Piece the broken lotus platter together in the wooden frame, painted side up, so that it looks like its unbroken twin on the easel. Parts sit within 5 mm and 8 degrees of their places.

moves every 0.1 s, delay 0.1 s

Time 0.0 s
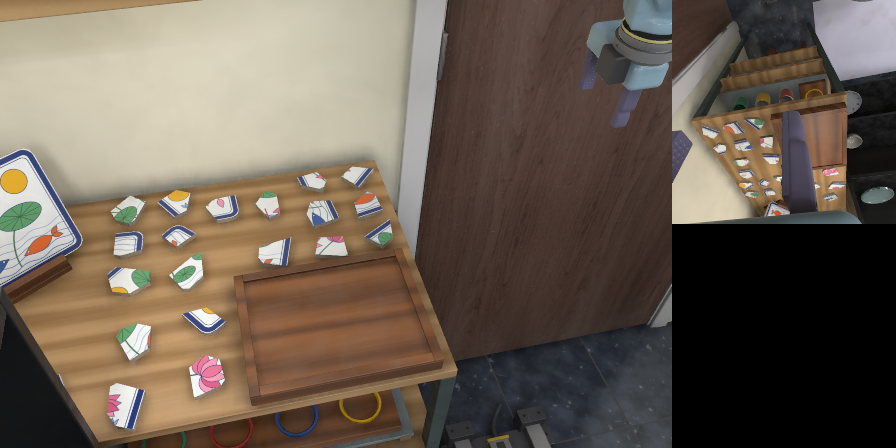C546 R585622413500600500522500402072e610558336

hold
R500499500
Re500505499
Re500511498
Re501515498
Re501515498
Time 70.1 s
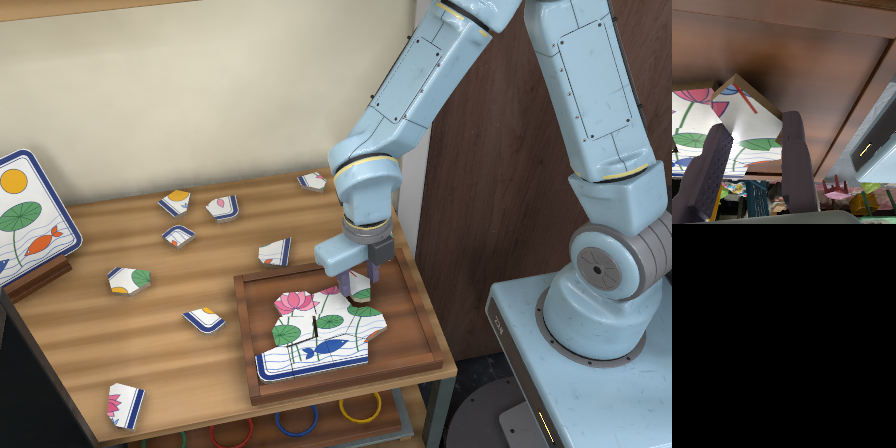C546 R510687401506599490585501553038e559579435

R500502500501502500500
R499505500
R499507500
R499506500
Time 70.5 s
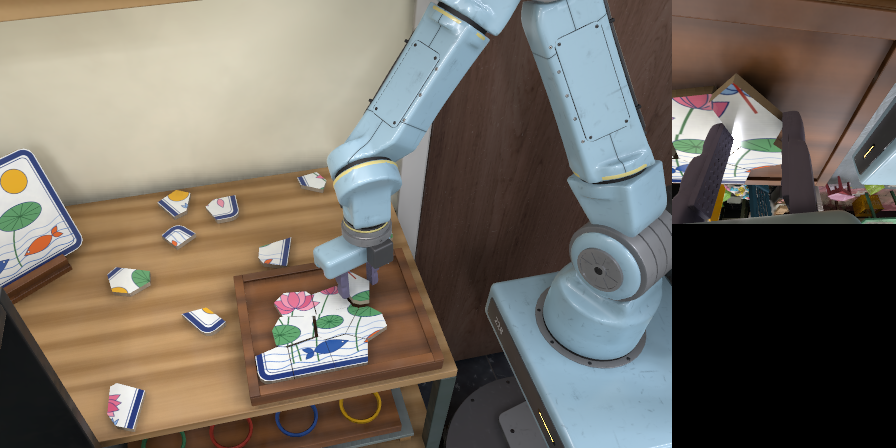C546 R510688401506599490586500552038e557579435

R499503498
R500502498498500503500
R500504499495500508500
R500503500495500508500
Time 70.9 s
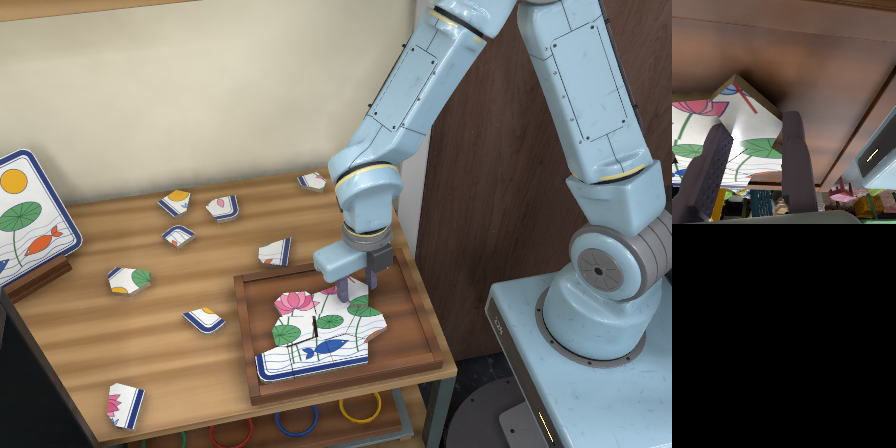C546 R510690401502599488585504552038e556580435

R500501499497500504500
hold
hold
hold
R500500500500500500510
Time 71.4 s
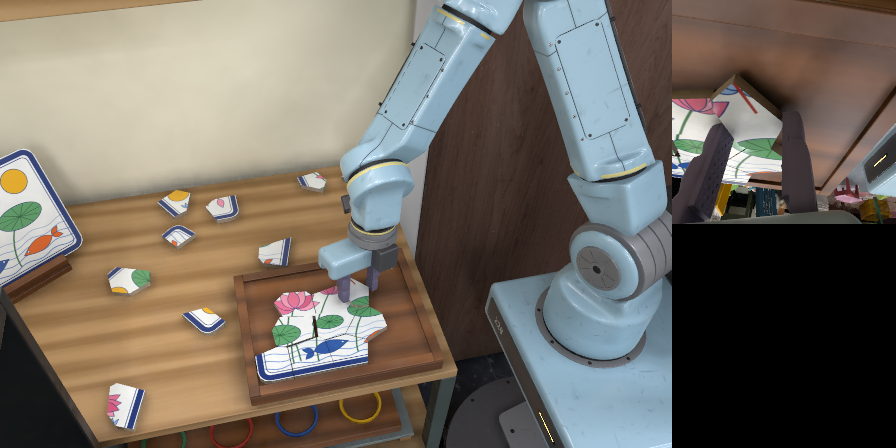C546 R510691400497599484585511551038e559580437

R500500500500500500504
R500499500
R500497501
R497494501500502500512
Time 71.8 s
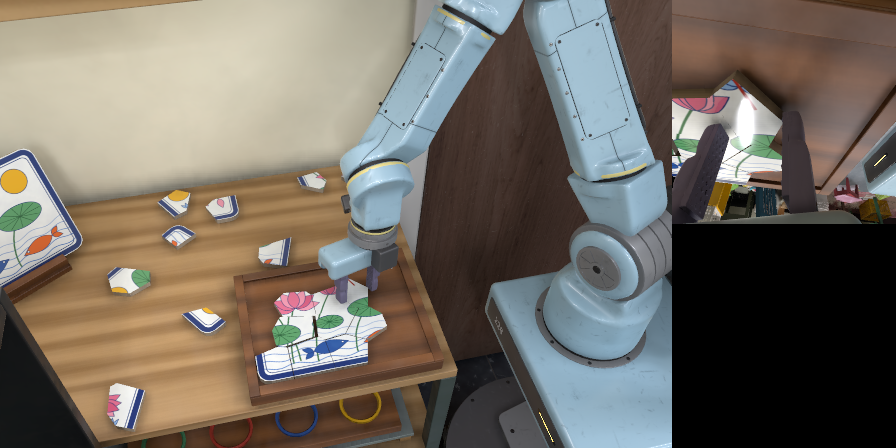C546 R510691400497599484585511551042e559580437

R491490501500507500500
R479489500500514499500
R466489500500523498500
R453492500499531498500
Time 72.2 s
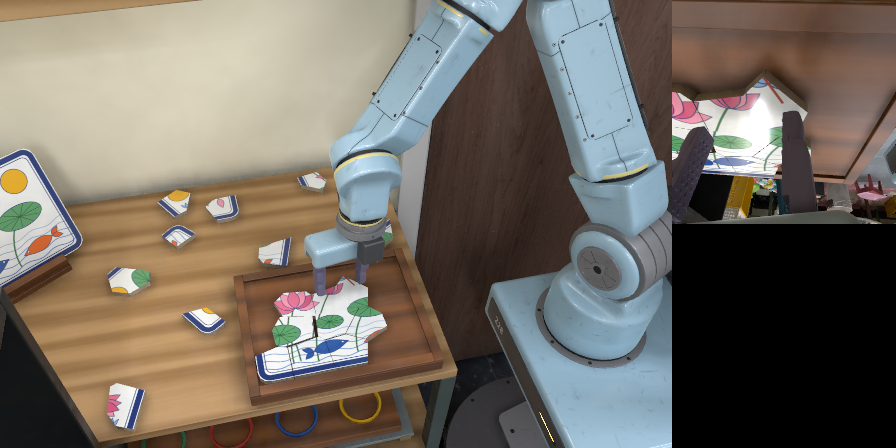C546 R504686401495599485592510538054e559579436

R445496500498537498500
R442500500498539498500
R441501500498540499500
R441500501498540500500
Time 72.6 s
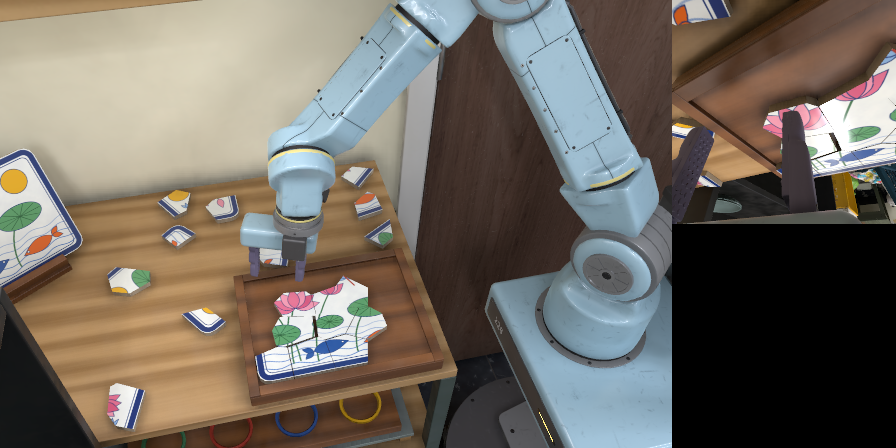C546 R480685401491599486598507483054e547583431

R441500501498540500500
R441500500498540500500
R440500500497540500500
R440501501497540501500e466528480
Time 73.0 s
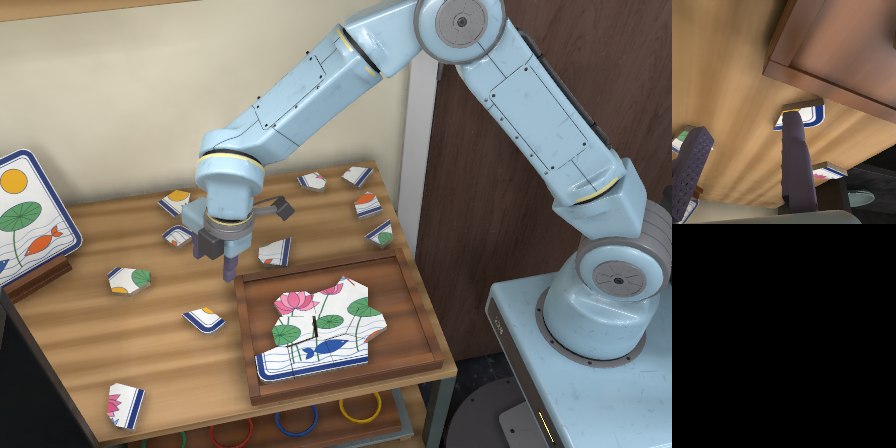C546 R454685401484598490571504429054e532591423

R441501501498540502500e467530478
R443502500498539502500
R447504500498535502500
R454508501499531502500
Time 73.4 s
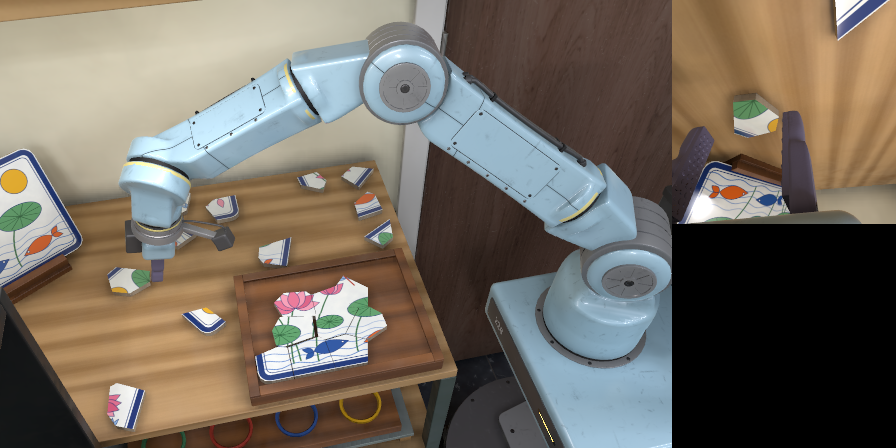C546 R429685402479598497519501402054e517605413

R464512501499524502500
R475516500500517502500
R488514501500508501500
R496510500500503500500
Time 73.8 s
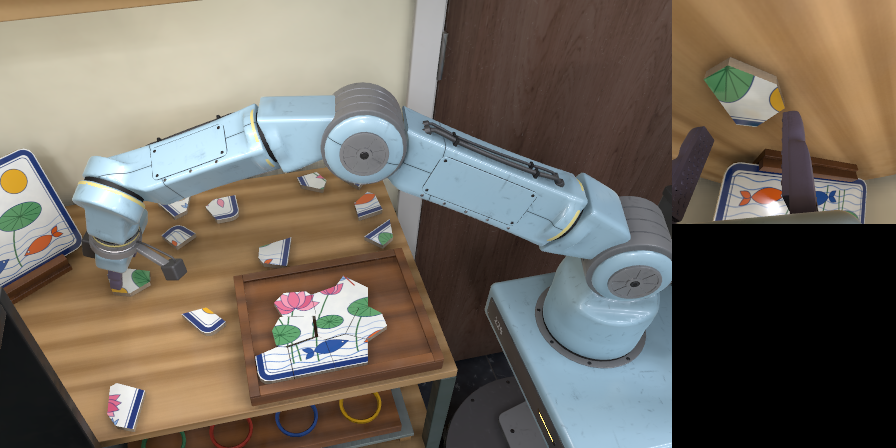C546 R415690402477597503487500401054e507620405

R499505501
hold
hold
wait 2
R500504500
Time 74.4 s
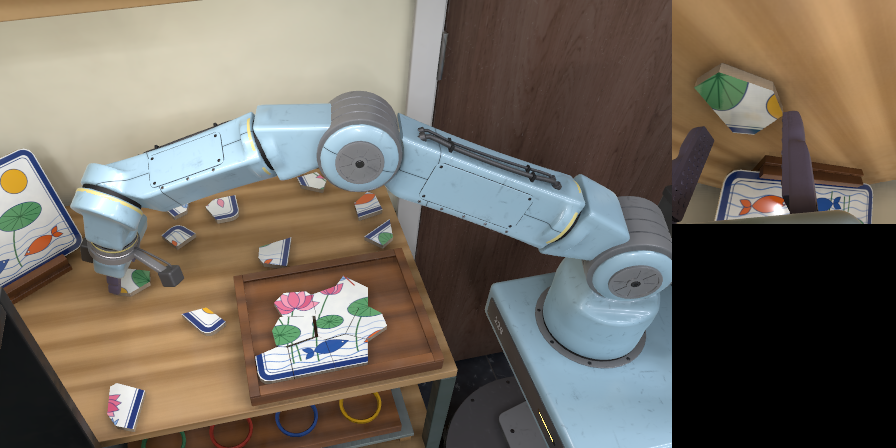C546 R414692402477597503486500401054e505623404

R500508500500500501500
R500510500
R501507500
R500504500
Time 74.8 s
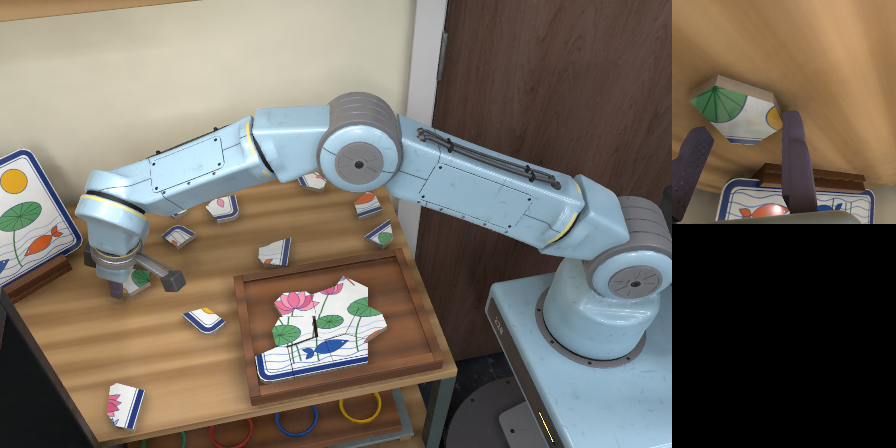C546 R414695402476597503486500401054e505623405

R500501500500500500489
hold
hold
hold
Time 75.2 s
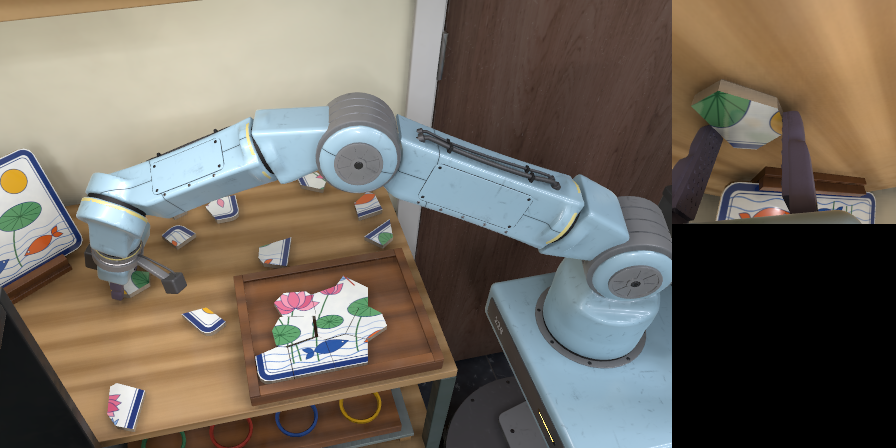C546 R414696402476597503486500401047e505624405

R500499500
R500493500500500500494
R501485500
R505477501500503500500
R511473501500507500500
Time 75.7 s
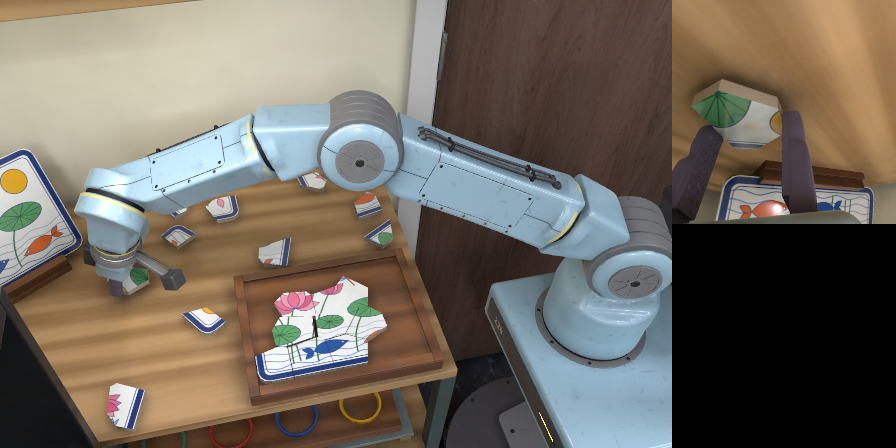C546 R415693402476597503486500401047e506622405

R525478500500517500500
R540486500500527500500
R551494501500534499500
R557499502500538499500
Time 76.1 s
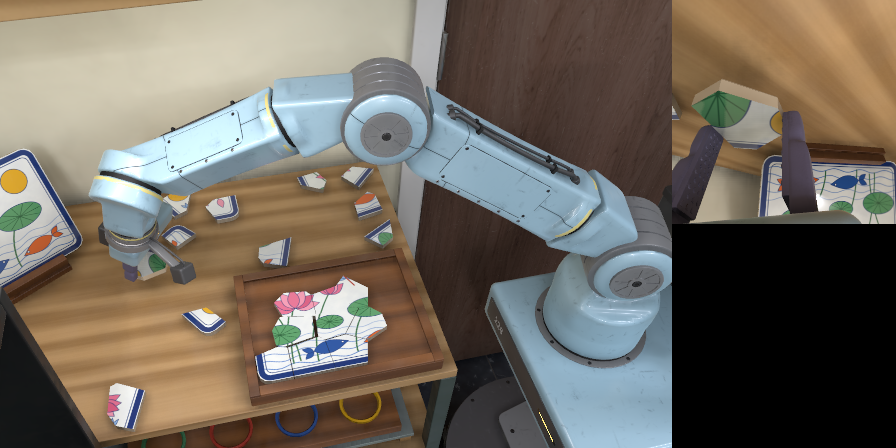C546 R428684402478597510455499411047e517603399

R561500501500540499500
R564500501500543499500
R565500501501544499500e531473479
R566500502501544499500
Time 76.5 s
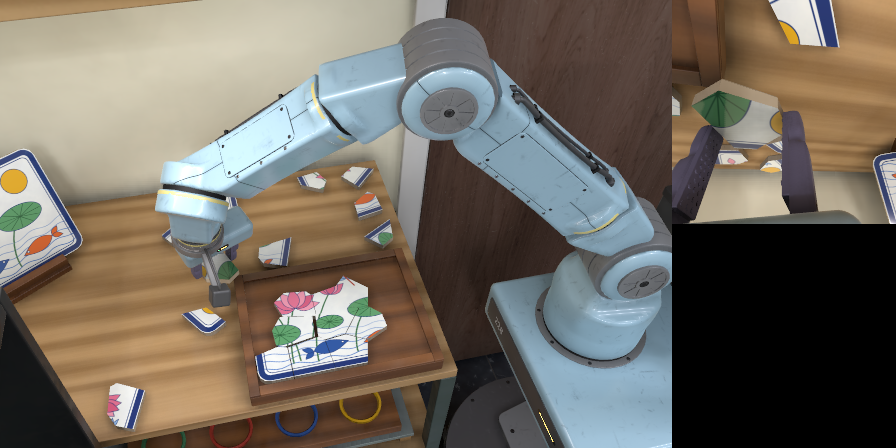C546 R451684403486597519416499446047e528592391

R566500502500544499500
R565500501500544499500
R565500501500544499500
R565500501500544500500
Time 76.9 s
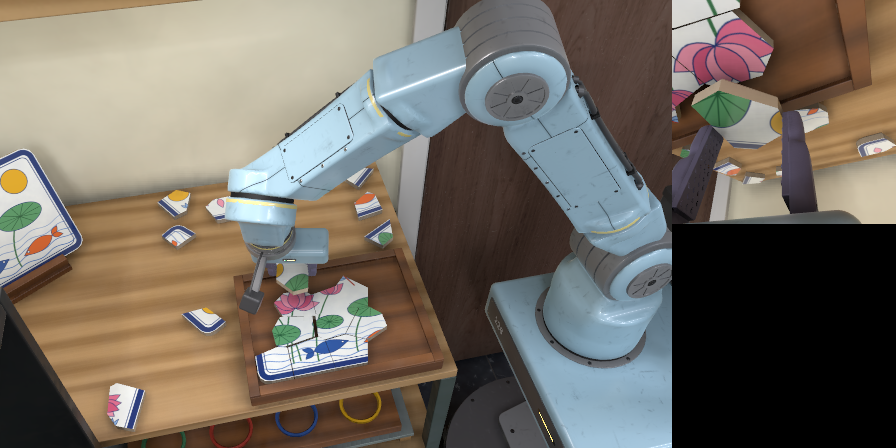C546 R480684403502597523400500509047e541582384

R561502501500541500500
R557505501500538499500
R543507501500529499500
R526507501500518499500
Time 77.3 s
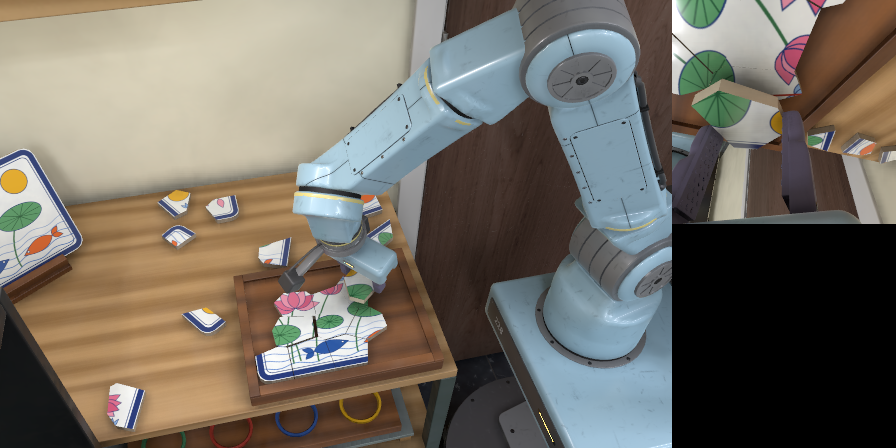C546 R506685404515597518424500565047e553575382

R513505500500510499500
R505502500
hold
hold
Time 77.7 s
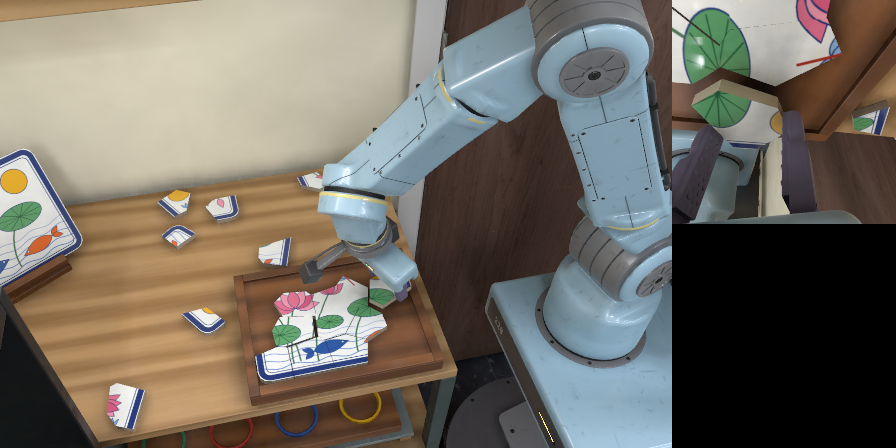C546 R514687404519597515437500578047e554575382

R499501499
R499502499499500500500
R499504500
R500505500
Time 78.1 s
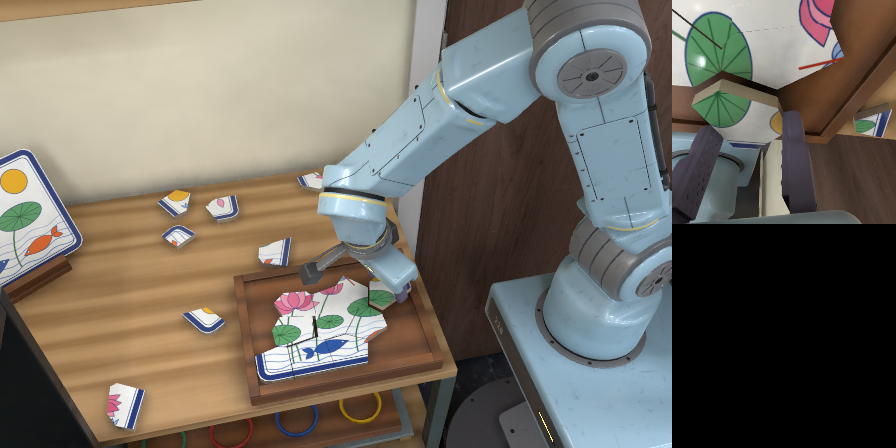C546 R514688404519597514437501578047e554575382

R499504499
R498501499
R498502500
R499503500
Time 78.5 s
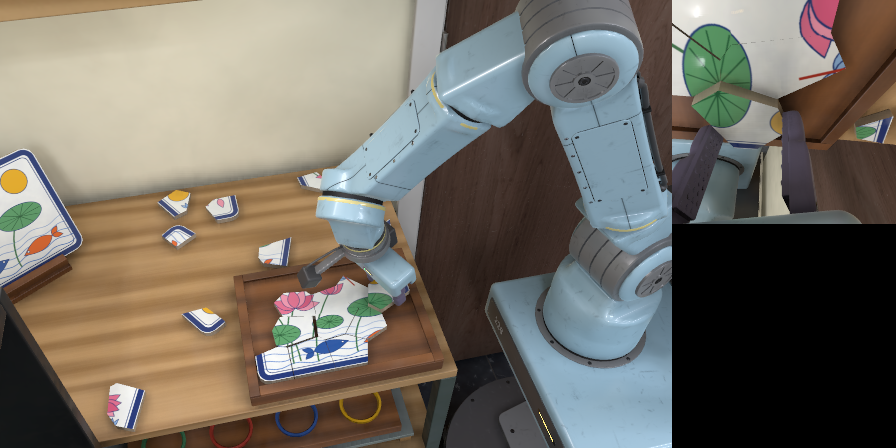C546 R513689403519597514437501578047e553576382

R500504500
R500504500
hold
hold
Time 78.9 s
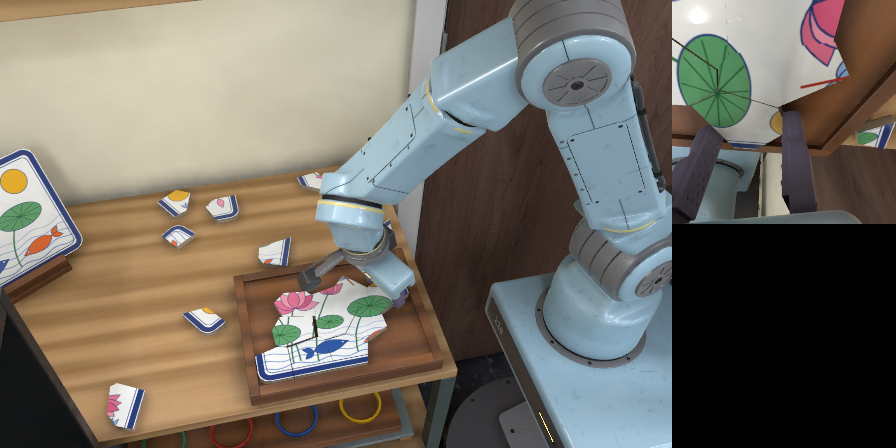C546 R513691403519597514437501578047e551576382

hold
R500500500500500500510
R500500500500500500503
R500499500
R500496500
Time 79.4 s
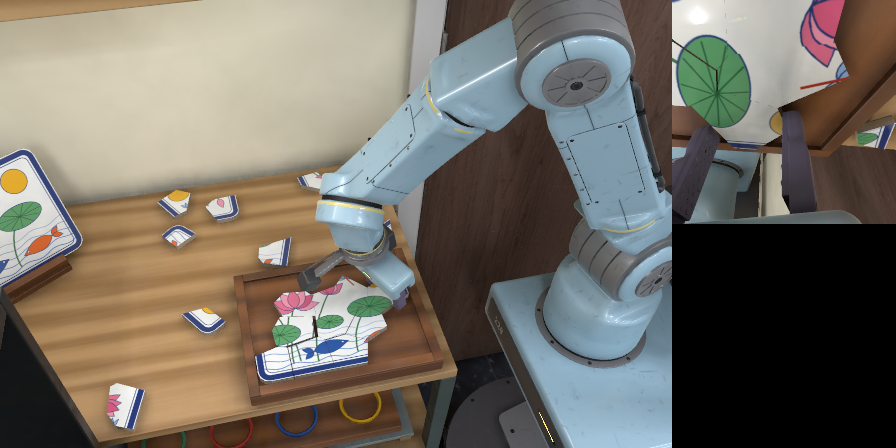C546 R513691403519597514437501578053e551576382

R499493504500498501500
R498491510499493502500
R497490520498485502500
R495490533496476503500
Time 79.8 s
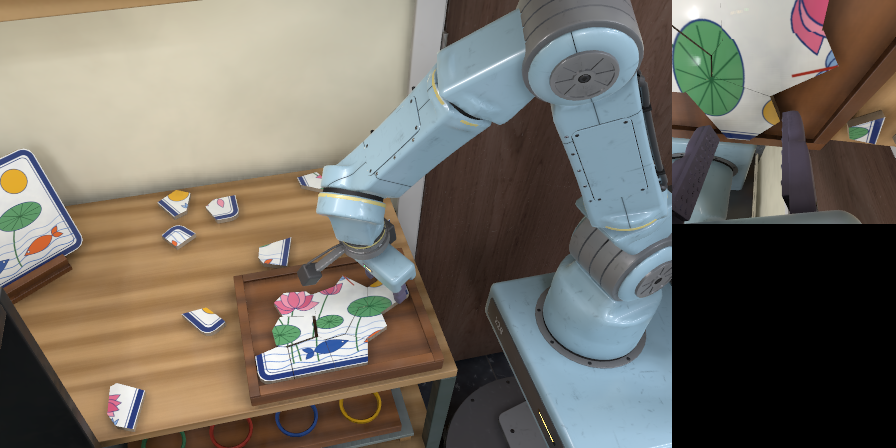C546 R512688405517598514434500575050e553575383

R493492541494470504500
R493496543494468504500
R493500541494468503500
R494502541494469502500
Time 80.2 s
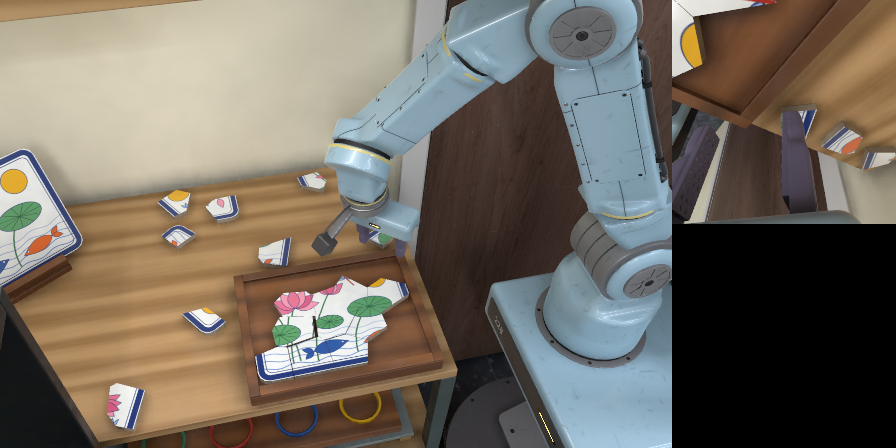C546 R510685422506599512409500542050e556572395

R494504540494470501500
R494507537494472500500
R495512531495476500500
R496516524496482500500
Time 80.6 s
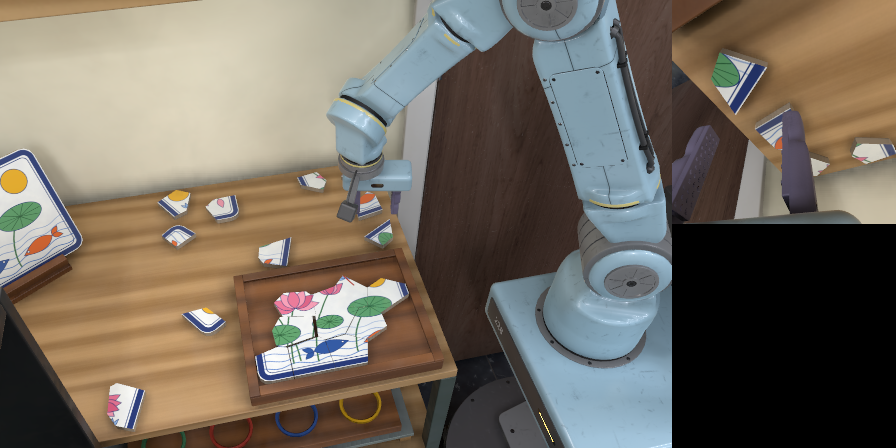C546 R507687439500600503400500497050e554574410

R498515513498490500500
R499511504
hold
R500501500500500500500
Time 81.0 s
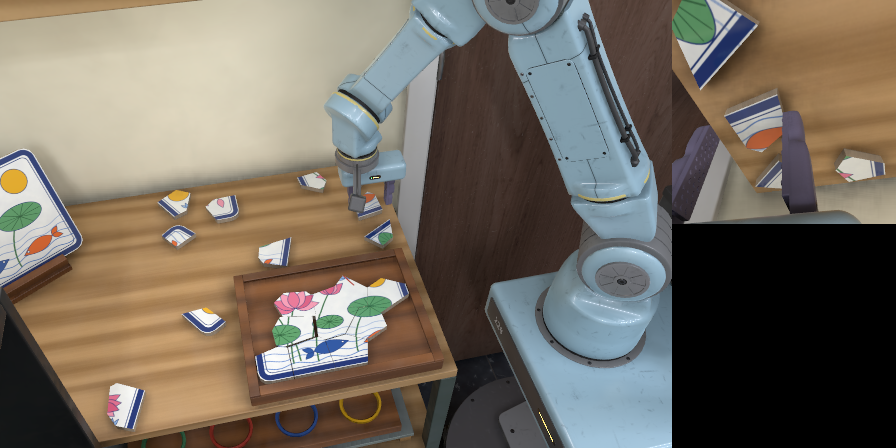C546 R506693446500600500402500480050e549578418

hold
hold
R500504499
R500508499
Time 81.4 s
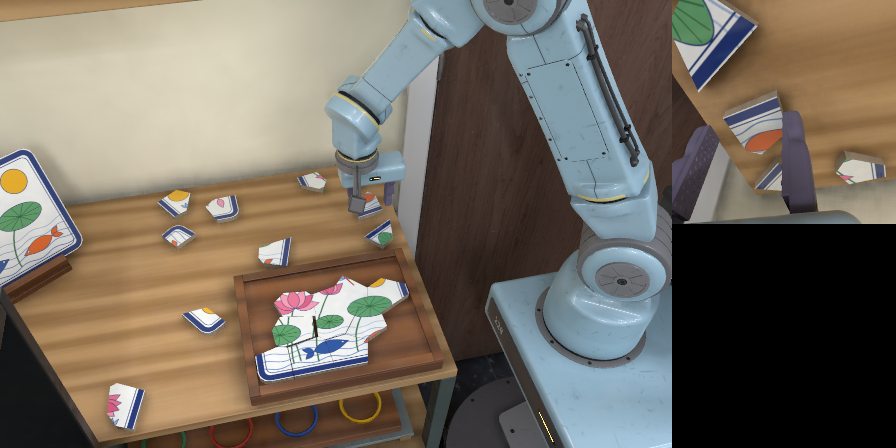C546 R506693446500600500402500480050e549578418

R500509499
R500507500
R500504500
R500501500500500500490
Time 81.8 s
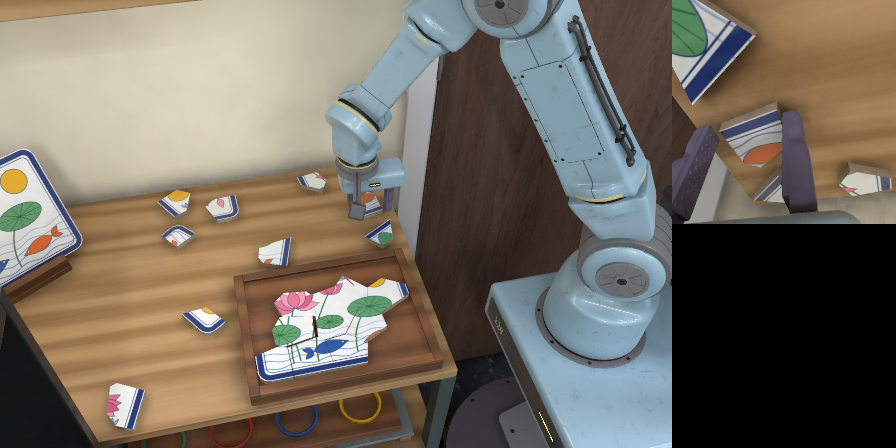C546 R506696446500600500402500480050e547580419

R500500500
hold
hold
R500499500
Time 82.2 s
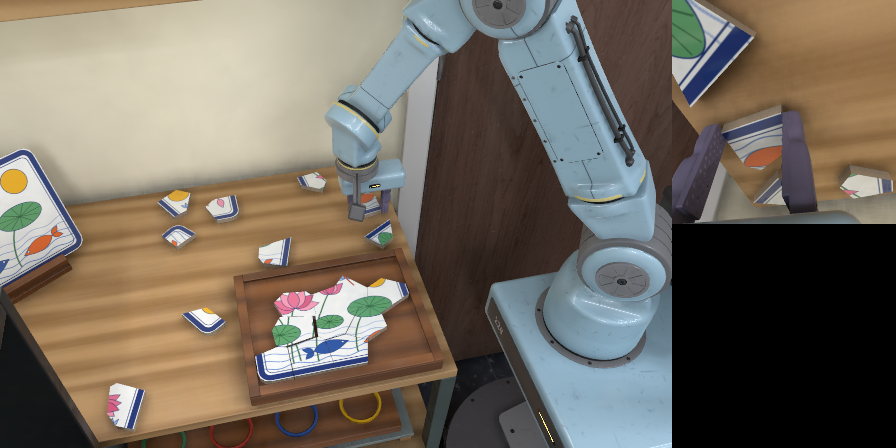C546 R506697446500600500402500480044e547580419

R500494500500500500495
R500487500
R500480498
R501476493e518489492
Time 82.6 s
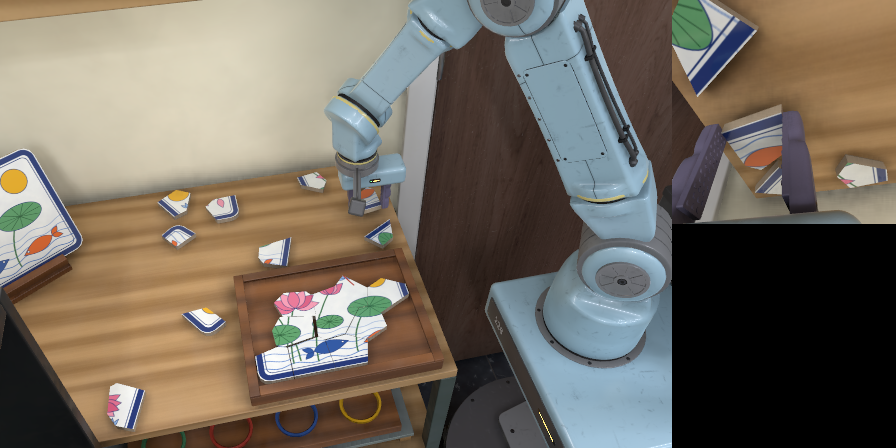C546 R506693445500600500402500480044e549579418

R501478482500502500500
R502484470500503500500
R503492455500503500500
R504498447500504500500
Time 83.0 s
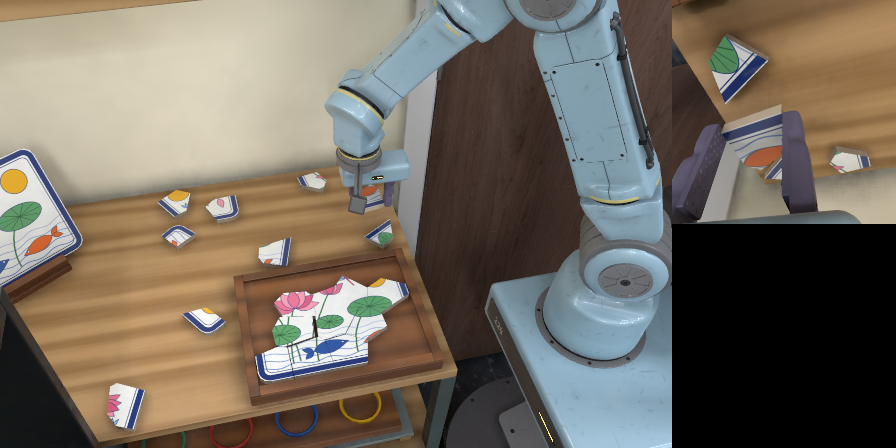C546 R507684435500600500401500483044e556574412

R503500443500505500500
R503500442500505500500
R504500441500505500500
R504500442499505500500
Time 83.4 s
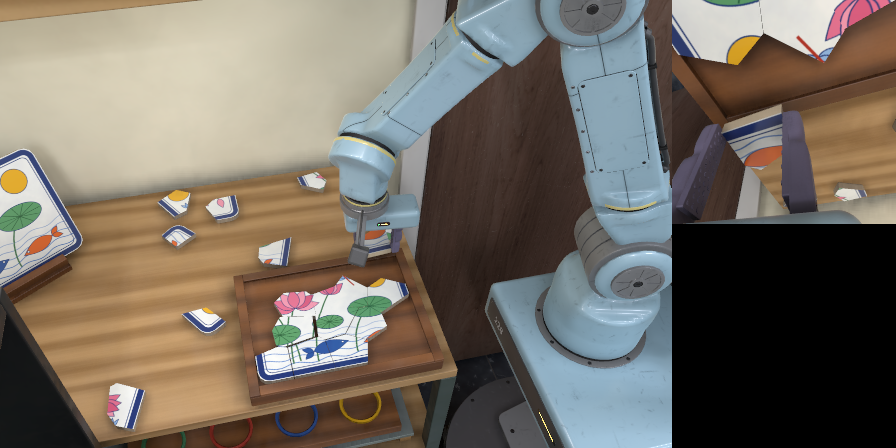C546 R508684410500600500400500490044e560571401

R504500441499505500500
R504500442500504500500
R503502447500504500500
R503505455499504500500
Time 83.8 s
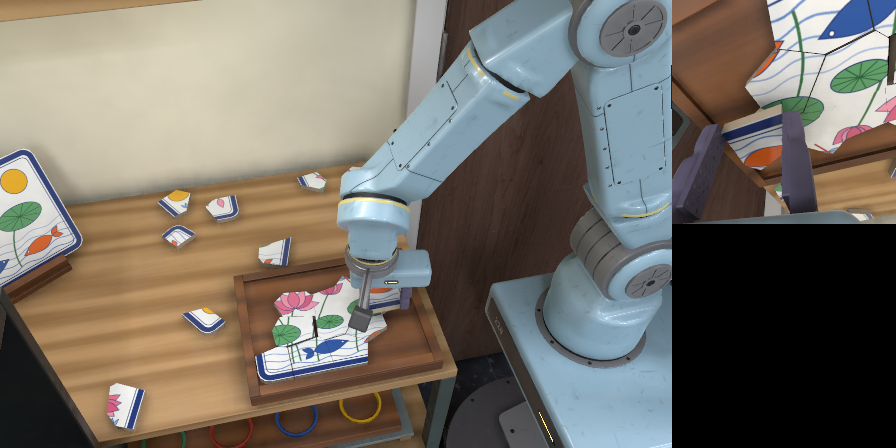C546 R510685385500600500400500497044e562571391

R502506468499503500500
R501506480
R500503492
hold
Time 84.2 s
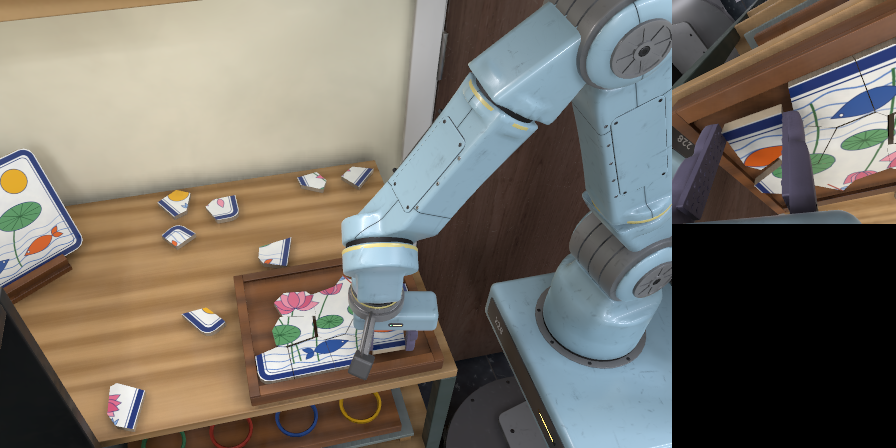C546 R511687372500600499400500501044e560572384

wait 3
R500500500
R500501500500499500500
R500503499501497500500
R500505499
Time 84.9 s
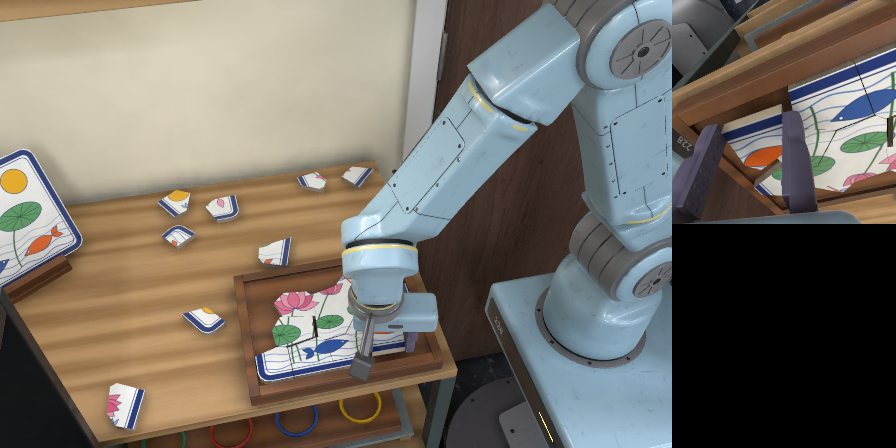C546 R511687372500600499400500500044e560572384

R500507499
R499506500
R497503499
R496501498500499502500
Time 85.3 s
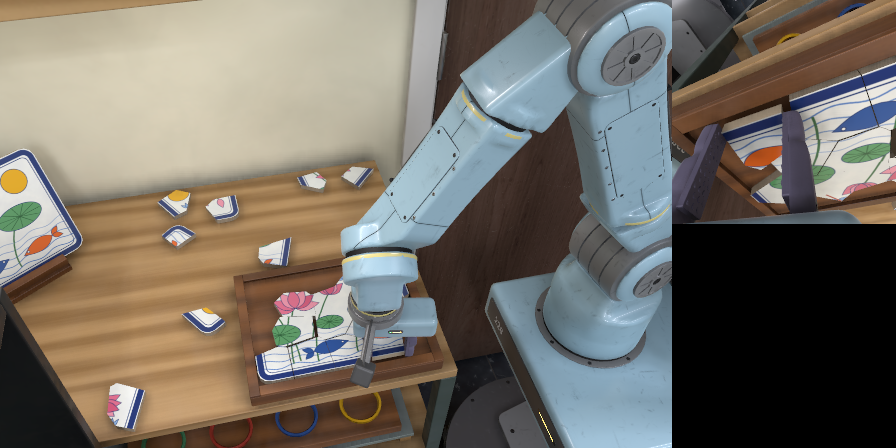C546 R510690372500600500400500498044e558573383

R497501498499499508500
R499500499499500509500
hold
hold
